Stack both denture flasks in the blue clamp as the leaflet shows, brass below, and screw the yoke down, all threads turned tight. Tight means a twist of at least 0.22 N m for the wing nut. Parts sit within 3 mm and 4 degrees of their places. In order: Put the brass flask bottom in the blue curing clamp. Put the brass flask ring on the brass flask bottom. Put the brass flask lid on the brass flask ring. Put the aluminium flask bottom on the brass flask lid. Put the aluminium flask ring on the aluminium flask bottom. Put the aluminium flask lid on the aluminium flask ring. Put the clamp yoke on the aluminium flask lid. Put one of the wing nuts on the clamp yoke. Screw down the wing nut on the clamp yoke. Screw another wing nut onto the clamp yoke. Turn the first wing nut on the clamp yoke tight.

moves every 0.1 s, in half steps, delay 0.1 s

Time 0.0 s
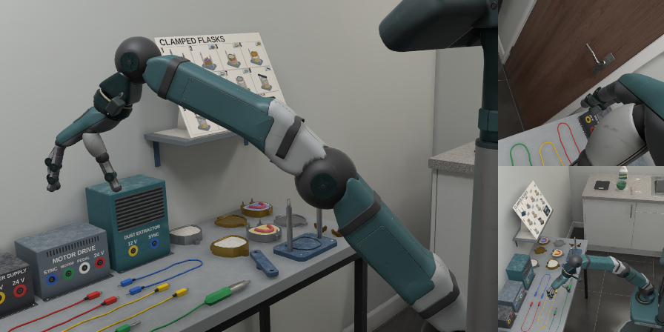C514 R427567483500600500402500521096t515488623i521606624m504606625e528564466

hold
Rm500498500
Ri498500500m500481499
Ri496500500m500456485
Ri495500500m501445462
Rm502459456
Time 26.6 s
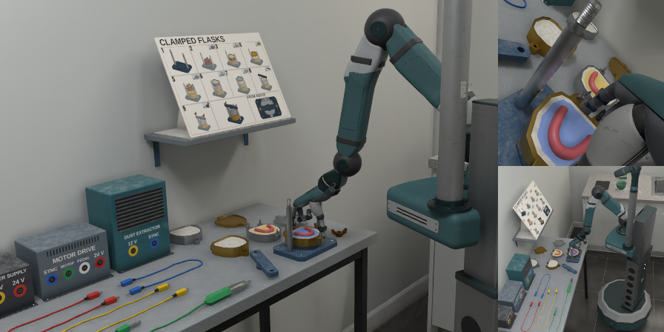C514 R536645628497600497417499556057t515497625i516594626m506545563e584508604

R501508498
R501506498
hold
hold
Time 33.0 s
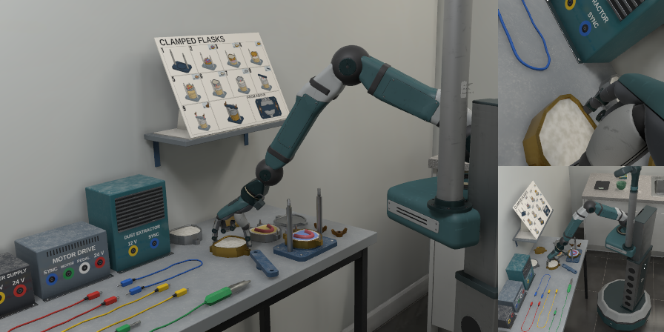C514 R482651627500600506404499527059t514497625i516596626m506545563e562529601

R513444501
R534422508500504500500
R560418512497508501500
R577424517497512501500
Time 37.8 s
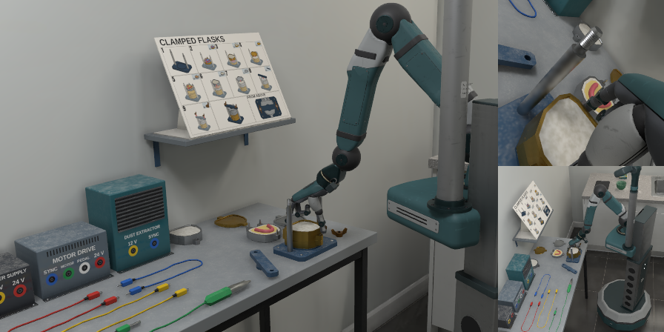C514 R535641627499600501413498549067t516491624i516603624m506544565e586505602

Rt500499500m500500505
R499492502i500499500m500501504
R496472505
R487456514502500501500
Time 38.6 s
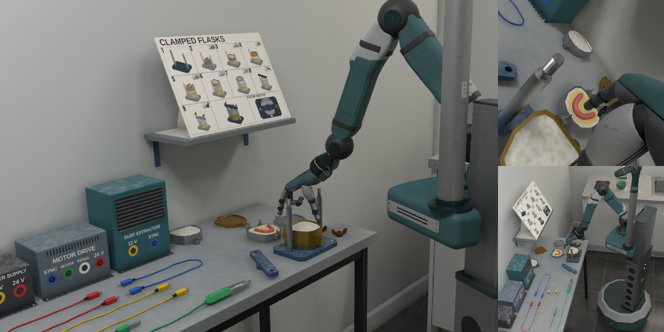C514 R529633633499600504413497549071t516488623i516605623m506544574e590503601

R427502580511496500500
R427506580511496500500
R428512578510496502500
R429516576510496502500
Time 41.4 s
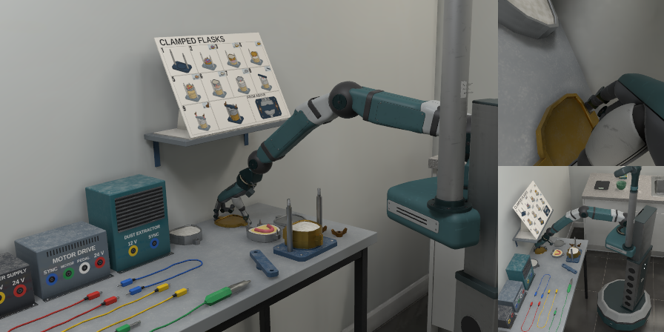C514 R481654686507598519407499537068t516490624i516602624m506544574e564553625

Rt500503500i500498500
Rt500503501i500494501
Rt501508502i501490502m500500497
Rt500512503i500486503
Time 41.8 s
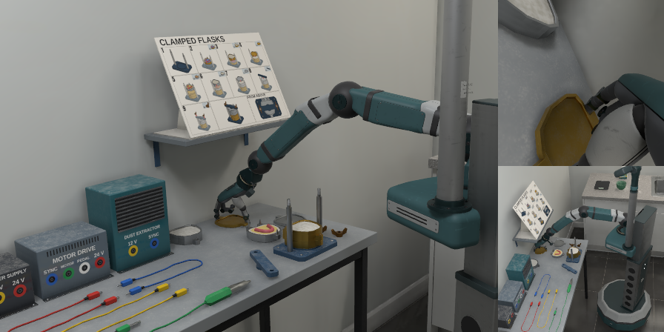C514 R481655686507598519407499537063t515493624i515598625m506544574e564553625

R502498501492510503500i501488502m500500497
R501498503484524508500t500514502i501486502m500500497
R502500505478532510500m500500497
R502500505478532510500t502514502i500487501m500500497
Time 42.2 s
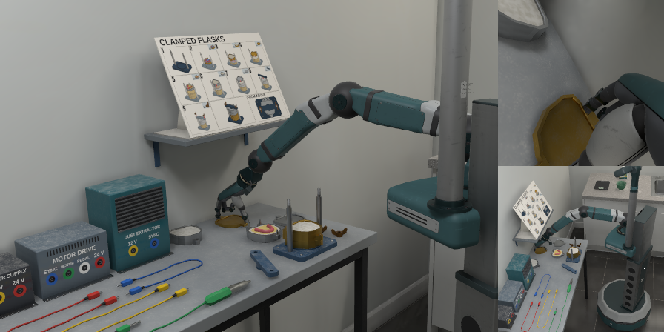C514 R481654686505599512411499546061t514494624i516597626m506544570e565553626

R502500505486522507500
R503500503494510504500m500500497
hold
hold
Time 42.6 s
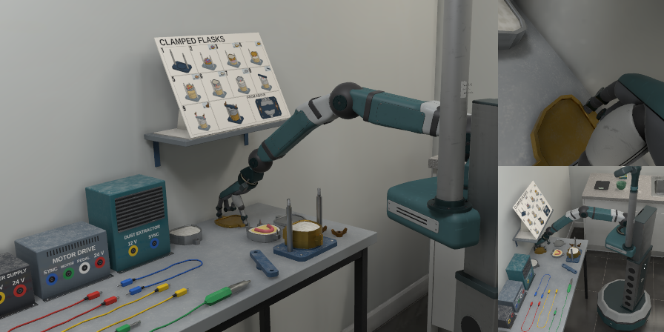C514 R481654686501600503418499558061t515494625i515597625m506544566e565554626

Rm500501497
hold
Rt500522502i500479501m500501499
Rt501536500i502465499m500500501
Rt502546498i503456496m500500501
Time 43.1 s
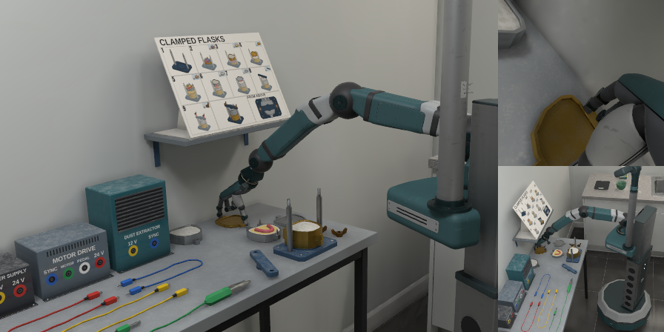C514 R481654686501600503418499558061t516494625i515597625m506545563e565554626

hold
Ri503455495m500500499
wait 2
R501472498
R506448492
R522438474
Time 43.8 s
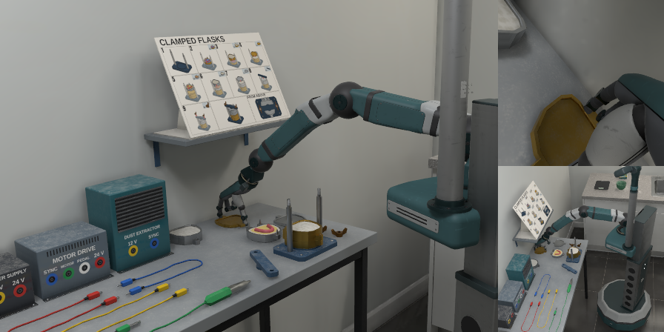C514 R481653686502600503418500558059t516496625i515596625m506545563e565553626

R544446451500498500500
R562456435500496500500
R570462426
R575468421501496498500
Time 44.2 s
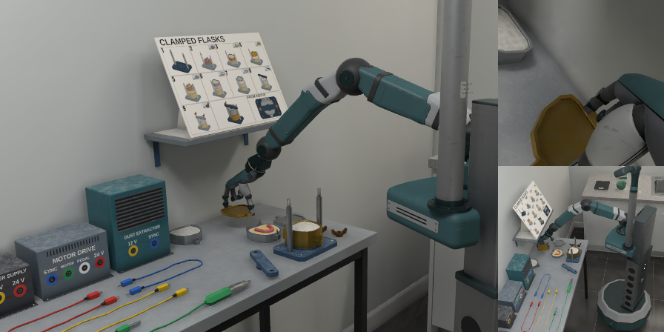C514 R487643680501600503418499557059t516496625i515596625m506545563e570535622

R574472416499494497500
R574476416499494497500
R574476416499494497500t500545497
R576476417500494500500
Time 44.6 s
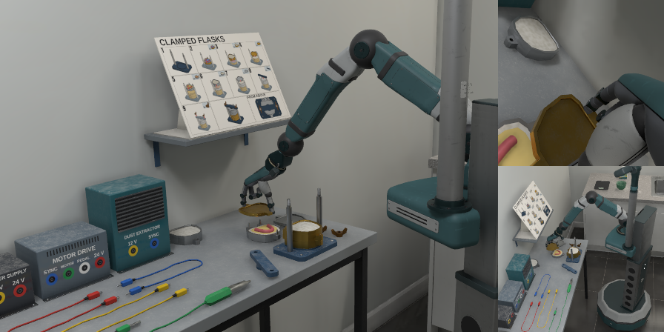C514 R504637661501600504416499554059t516496625i515596625m506545563e577519614

R576476417500494500500
R574480416499494497500
R574486416499492497500
R574492418499492497500
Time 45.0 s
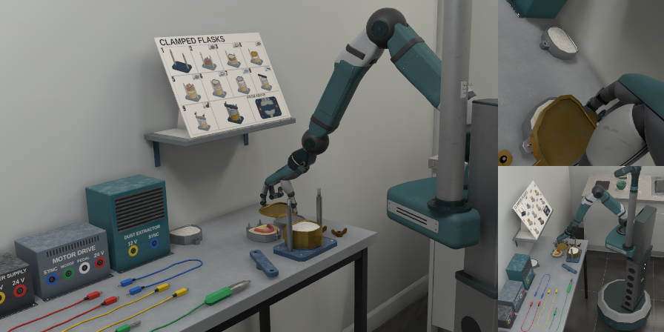C514 R517633647500600504414498551059t514496625i515596625m506545563e586507605

R570498421500492500500
R553510440500494500500
R533520462
R513516484499498497500
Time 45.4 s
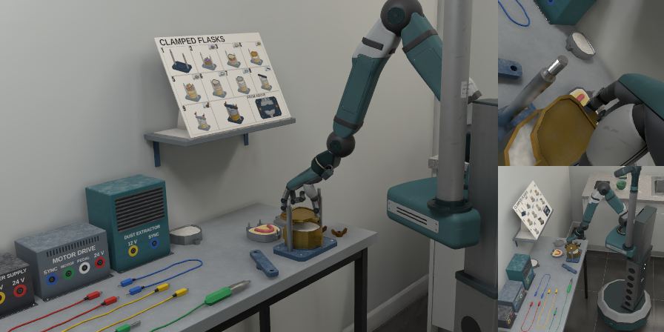C514 R533633629500600505411498545059t514496625i515596625m506545563e592501598

R502506494
hold
Rt503544497
R500498500
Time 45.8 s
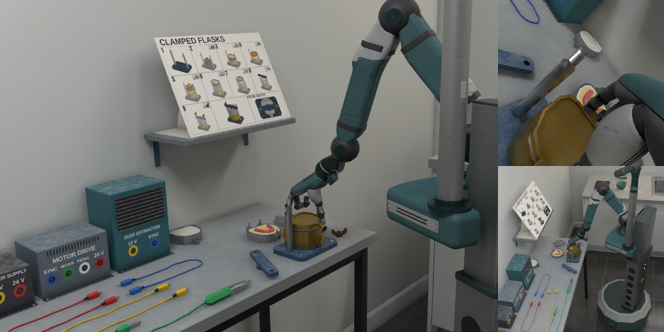C514 R535635627501600504410499544059t514496625i515596625m506545563e591501599

R500498500499502502500
R501500498498506504500
R501504498498504504500
R502508501
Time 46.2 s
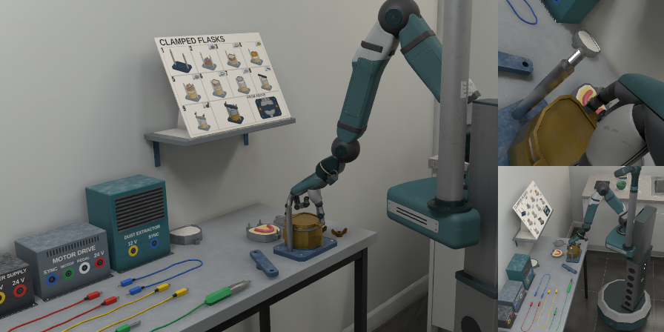C514 R535636627500600503411498546059t515496625i515596625m506545563e591502599

R500510500
R500510500
R500510500
R502506501
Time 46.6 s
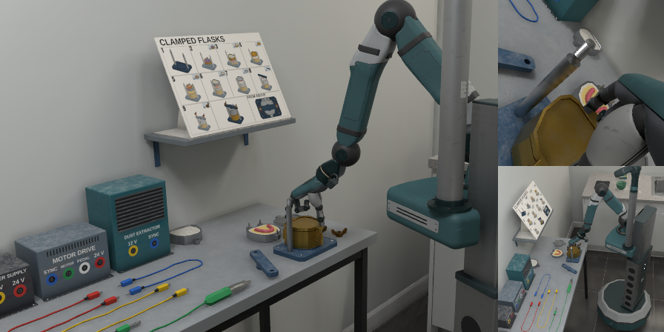C514 R534638627500600504411498546059t515496625i515596625m506545563e589503600

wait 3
R500502500t500524501i501473500
Rt500509501i500491501
Rt500499500i500501500
R503502499t500498500i500503500
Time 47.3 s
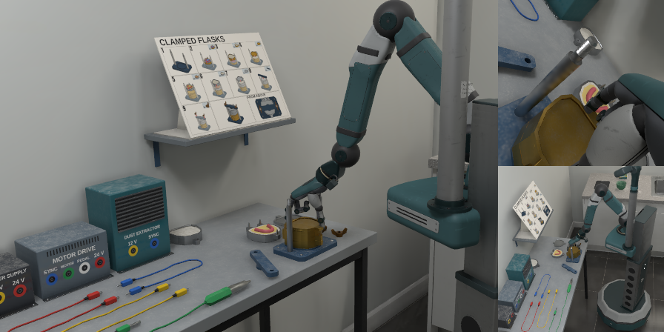C514 R534639627500600504411498546060t515495624i515597625m506545563e588504600

Rt500496500i500506500m500500501
Rt501494499i501507499m500499505
Ri501506499m500500506
Ri500502499m500500506
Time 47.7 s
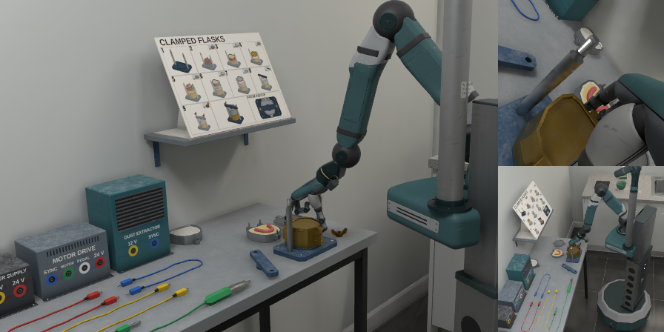C514 R535639627500600504411498546069t515490624i515604624m506544565e588504600

Rm500500506
R499494502m500499505
R497474503500502500500
R490458509
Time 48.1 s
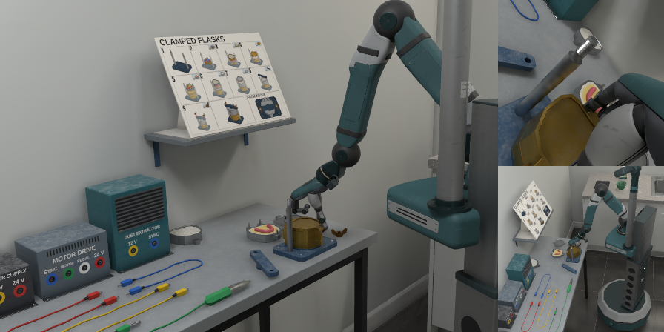C514 R535638627500600504411498546070t515488623i515602625m506544573e588504600

R474460526497506501500
R455476546495512502500i500504499
R437492562492516503500
R427498569492516503500
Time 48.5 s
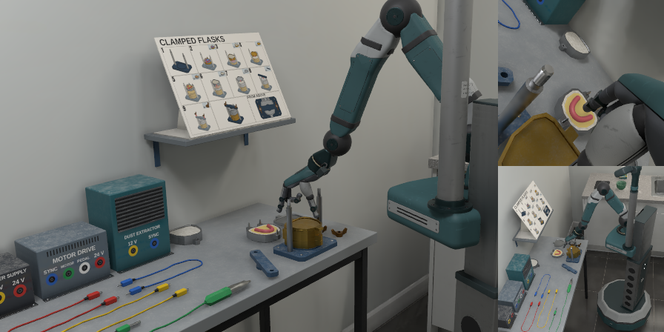C514 R528631633499600501414498552071t515488623i515604624m506543574e591501599

R427500571494516504500
R432506569494514504500
R444524557496512505500
R459542541497508503500
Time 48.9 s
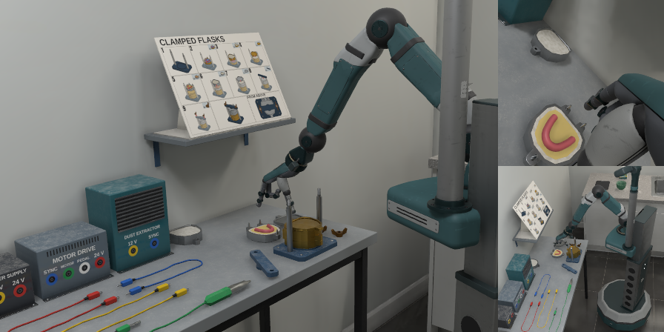C514 R515632646497600496420499560072t515488623i515606624m506543574e585508606

R477554523
R490550513499502502500
R498530506
R499510502
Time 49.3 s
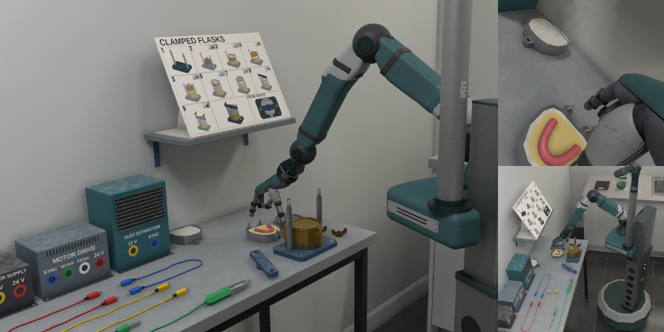C514 R509642652495600495422500563072t515488623i515606624m506543574e578517611

hold
hold
R502518501
R500534500
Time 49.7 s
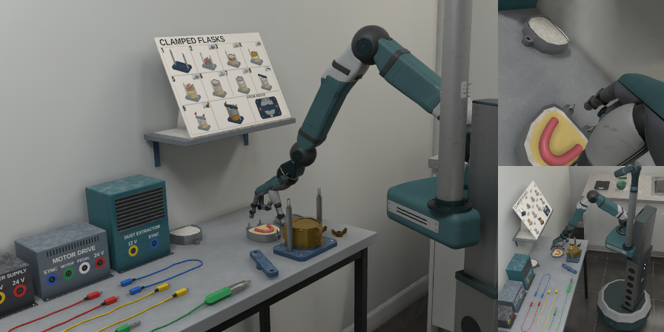C514 R509643652495600495422499563072t515488623i515606624m506543574e577518612

R500542500
R500534500
R502520501
hold
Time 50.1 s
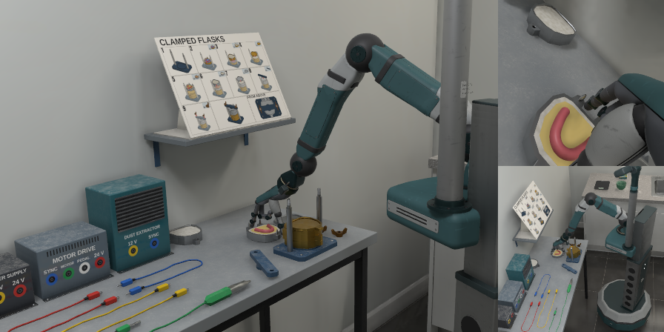C514 R509651652495600495422499563072t515488623i515606624m506543574e574523614

R500502500
hold
Rt500505502i500494502
Rt500512502i500488502
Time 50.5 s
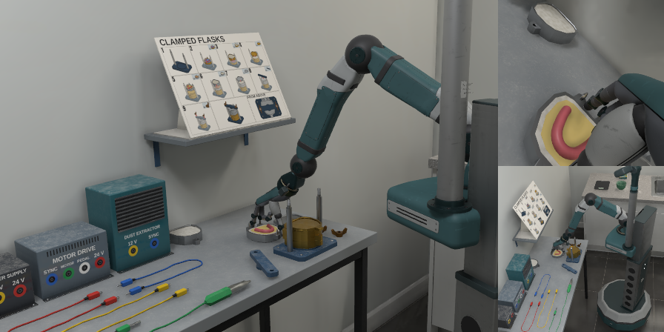C514 R509651652495600495422499563072t515488623i515606624m506543574e573523614

Rt500512501
Rt500504500i500498500
Rt500501501i500498501
Rt500504501i500492502m500500498
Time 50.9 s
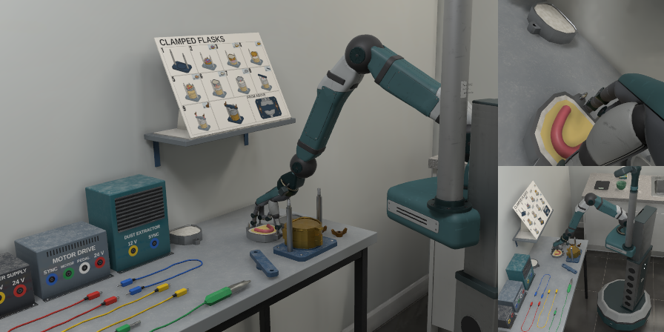C514 R509651652495600495422500563061t515495625i515599625m506543574e573523614

Rt500507501i501487502m500500497
Rt500508502m500500497
Rt500510502i501489501m500500497
R501500498503494497500t500511502i500490501m500500497
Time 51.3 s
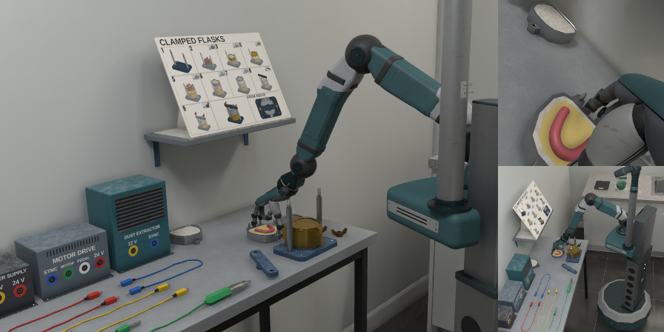C514 R508651652495600495422499563060t515495625i515595626m506543571e573523614

R501500498506490496500m500500497
R500500500505492498500m500500497
R500500500503496499500
Rm500500497
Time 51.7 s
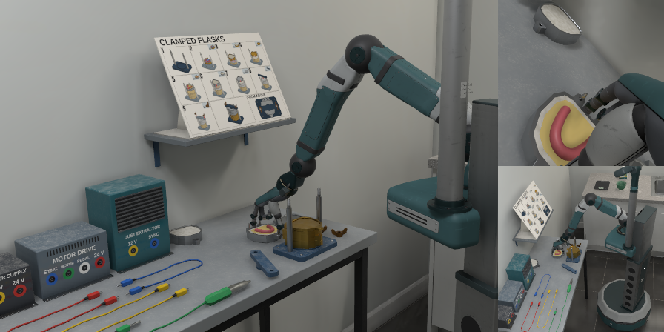C514 R509651652497600498419499559059t515496625i515596626m506544567e573523614

hold
Rt500514502i501485502m500501498
Rt501528502i502471501
Rt502542499i503457497
Rt502542498
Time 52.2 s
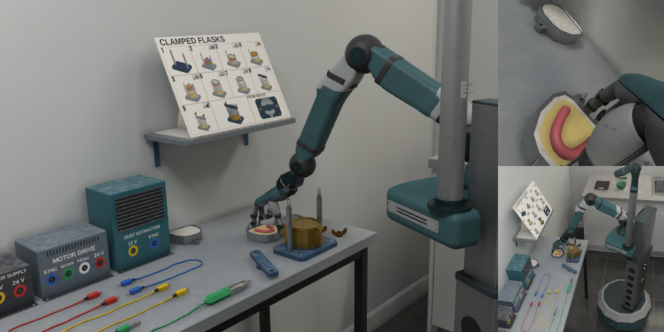C514 R509651652498600498419500559059t515496625i515596626m506544564e573523614

Rt502542498i502457496m500500499
R500500500
hold
R500494500
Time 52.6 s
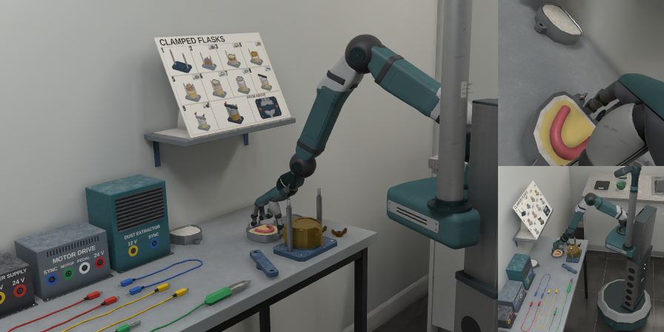C514 R509651652498600498419499559057t515497625i515595626m506545563e573523614

R500470500
R503440499
R513412490
R526402479
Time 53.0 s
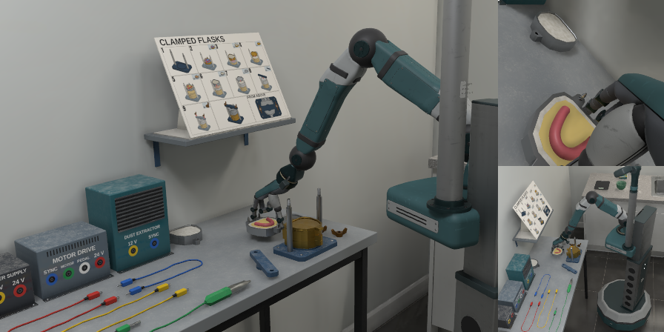C514 R509644652497600498419499559057t516497625i514595626m506544563e576519612

R539410464500498500500
R552428453500496500500
R569456440501496498500
R576476432501496498500
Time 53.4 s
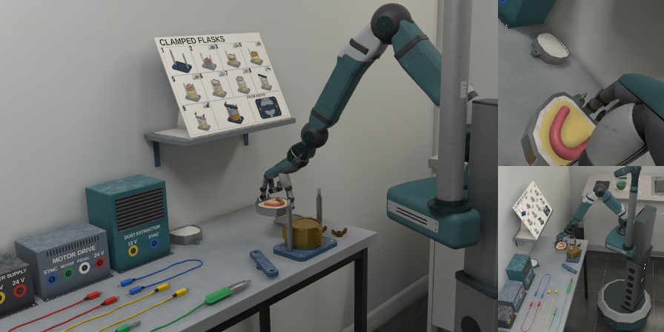C514 R518627644497600498418499558057t516497625i514595626m506544563e587505604

R579492431501494498500
R573500435
R552512453498496499500
R529522471
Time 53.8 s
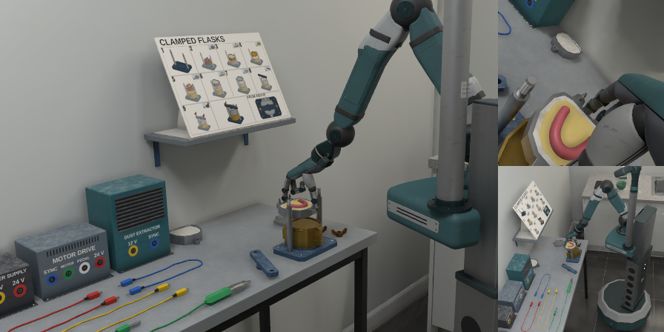C514 R532626632498600499417499555057t516497625i514595626m506544563e597498596

R512518488
Rt500541498m500501499
R500498500
hold
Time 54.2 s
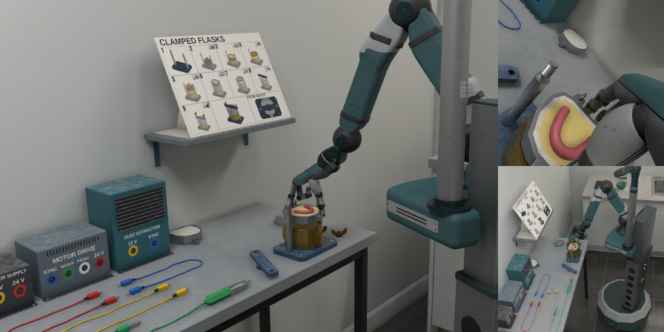C514 R536629628498600498416499554057t515497625i514595626m506545563e597498596

hold
R500498500502498501500
R501500498503496499500
R501504498
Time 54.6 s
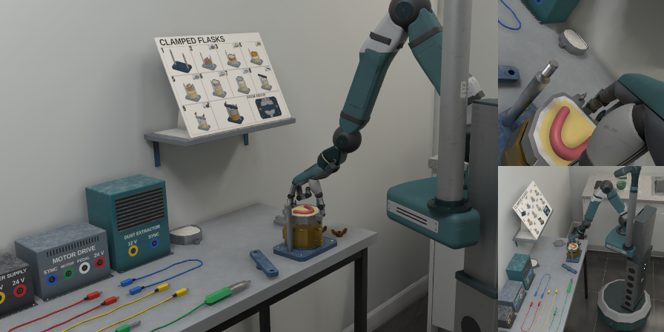C514 R536629628498600499416499554058t514497625i514595626m506545562e596498596

R500508500
R500510500
R500510500
R500510500
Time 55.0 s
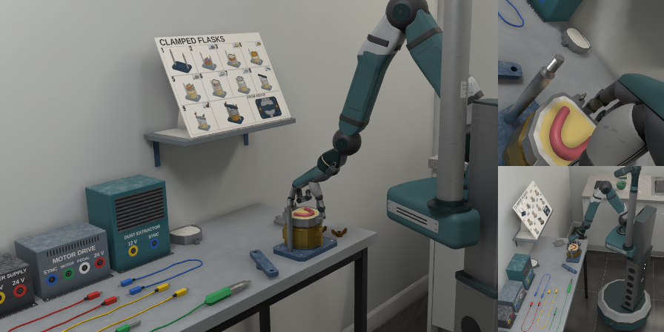C514 R536631628499600499415499553058t514497625i514595626m506545562e595499597

R500508500
R501504498
hold
hold
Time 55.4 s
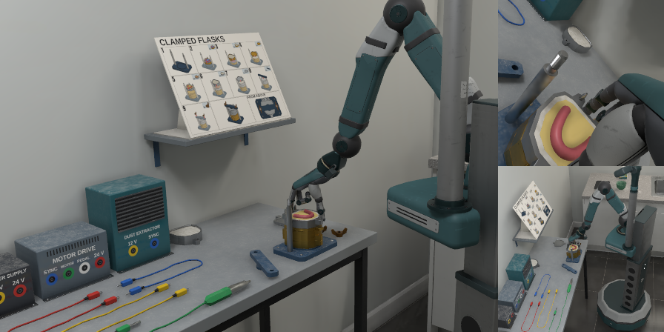C514 R536633628499600499415499553058t514498625i514595626m506545562e593500598

R500500500
R500502500t500523501i502470500
Rt500510501i500489501
Rt500499500i500501500
Rt500499500
Rt500497500i500502501
Rt501495499i501505499m500499505
Rt501494498i501507498m500499506
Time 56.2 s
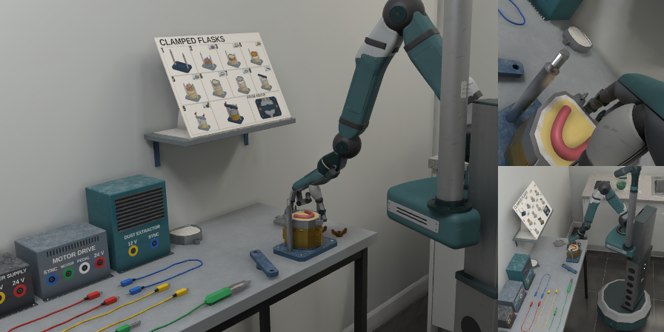C514 R536633628499600499415499553064t514493624i514598626m506545562e593500598

Rt501496499i501508498m500500506
Ri500504499m500500506
Rm500499505
R499480502m500499504
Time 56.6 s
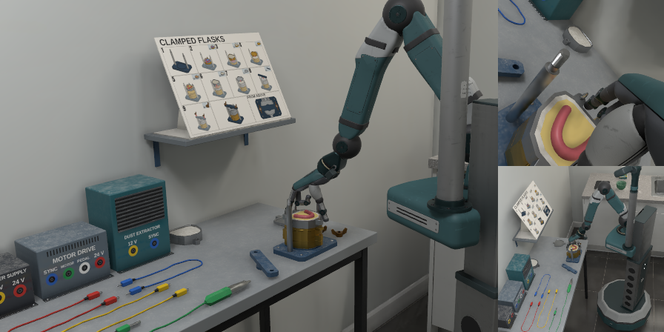C514 R536633628499600499415499553072t515488623i515606623m506545570e593500598

R497452501
R480444507498502504500
R456456512498504506500m500500501
R426476521495506507500
